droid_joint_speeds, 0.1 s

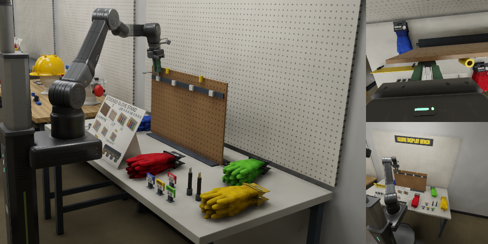R joints -33 50 42 -5 80 31, 683 307 395, 17 1 -99, 4 -100 0, 23. Torso joints 535. Base. Camera -513 -1746 718, 54 80 -25, 83 -55 4

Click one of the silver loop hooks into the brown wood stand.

[0.00, 0.02, 0.03, 0.00, -0.05, 0.00, 1.00, 0.000, 0.000, 0.000, 0.00]
